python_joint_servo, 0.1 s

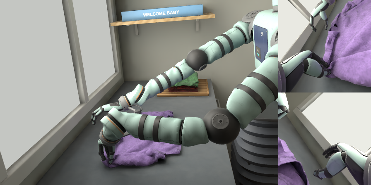R joints 75 -7 -40 11 -27 -6 76, 714 82 846, 49 22 -85, 77 35 53, 49, tips 13 8 104, 18 70 105, 3 70 106. L joints 46 34 -18 60 80 -71 -13, 627 267 804, 0 0 -100, -79 62 0, 0, tips 13 -32 105, 19 -42 105, 2 -39 106. Torso joints 250. Base. Camera 339 958 1290, 21 -92 -32, -98 -20 -9
right.servo_j([1.309, -0.126, -0.694, 0.188, -0.471, -0.109, 1.326])
right.gripper.move(0.049)
right.move_thumb(0.013, 0.008, 0.104)
right.move_index(0.018, 0.070, 0.105)
right.move_middle(0.003, 0.070, 0.106)
left.servo_j([0.805, 0.590, -0.320, 1.042, 1.394, -1.236, -0.234])
left.gripper.move(0.000)
left.move_thumb(0.013, -0.032, 0.105)
left.move_index(0.019, -0.042, 0.105)
left.move_middle(0.002, -0.039, 0.106)
torso.move(0.250)
base.move(0.000, 0.000, 0.000)

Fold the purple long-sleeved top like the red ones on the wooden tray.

right.servo_j([1.309, -0.126, -0.694, 0.189, -0.472, -0.109, 1.327])
left.servo_j([0.809, 0.584, -0.319, 1.023, 1.391, -1.226, -0.250])
left.move_thumb(0.015, -0.056, 0.095)
left.move_index(0.016, -0.027, 0.099)
left.move_middle(0.005, -0.031, 0.101)
